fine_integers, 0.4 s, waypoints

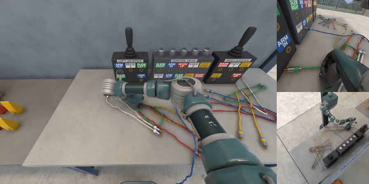R 561 6 -1, 46 -10 -88, -25 -97 -2, 0, tips 17 37 107, 19 51 108, 6 45 63, -11 43 56, -22 42 51. Base. Head 0 47. Camera 133 -2 520, 68 0 -73, 0 -100 0
56103,614,-100,29803,-3847,7475,0,1676,3730,10677,1921,5146,10817,621,4473,6257,-1050,4311,5620,-2187,4174,5133,0,0,0,-9,8211

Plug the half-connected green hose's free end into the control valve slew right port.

55970,2391,-356,29300,-5507,7222,0,1844,4508,10290,2096,4324,10326,616,4453,6321,-1073,4343,5605,-2129,4144,5158,10,2,4,-3,8211
